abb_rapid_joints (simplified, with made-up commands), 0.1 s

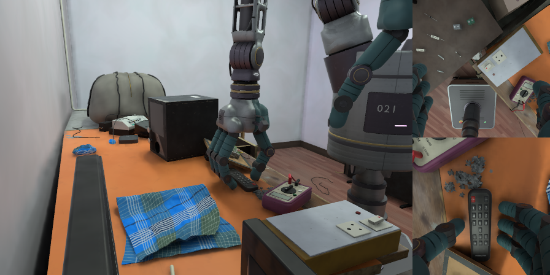R joints 15 47 -23 120 -10 4 31, 468 -444 789, 0 -1 -100, 63 -77 1, 65, tips 0 -48 231, 37 46 235, 0 46 235, -37 46 235. L joints -29 55 -9 84 -15 50 123, 717 -98 1028, 0 0 -100, 0 -100 0, 202, tips 0 120 232, 37 -117 234, 0 -117 234, -37 -117 234. Torso joints 197. Camera 1294 -272 1117, -92 -32 -25, -33 94 0
T_ROB_R: MoveAbsJ [14.9,47.5,-23.1,120.2,-10.2,3.9,31.3], v10, fine, tool0;
T_ROB_R: g_MoveTo 65.0;
T_ROB_R: Set_thumb [0.0,-47.7,231.5];
T_ROB_R: Set_index [36.8,45.6,234.7];
T_ROB_R: Set_middle [0.0,45.6,234.6];
T_ROB_R: Set_ring [-36.8,45.5,234.6];
T_ROB_L: MoveAbsJ [-28.5,55.3,-8.8,83.6,-14.7,50.2,123.3], v10, fine, tool0;
T_ROB_L: g_MoveTo 201.7;
T_ROB_L: Set_thumb [0.0,119.6,231.8];
T_ROB_L: Set_index [36.8,-116.9,234.5];
T_ROB_L: Set_middle [0.0,-116.9,234.5];
T_ROB_L: Set_ring [-36.8,-116.9,234.5];
Set_torso [197.5];

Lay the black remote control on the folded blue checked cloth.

T_ROB_R: MoveAbsJ [14.6,47.9,-23.4,120.2,-10.1,3.4,31.5], v20, fine, tool0;
T_ROB_R: g_MoveTo 55.9;
T_ROB_R: Set_thumb [0.0,-43.7,232.4];
T_ROB_R: Set_index [36.9,40.6,234.7];
T_ROB_R: Set_middle [0.0,40.6,234.7];
T_ROB_R: Set_ring [-36.9,40.6,234.6];
T_ROB_L: MoveAbsJ [-28.6,55.4,-8.7,83.5,-14.7,50.3,123.3], v10, fine, tool0;
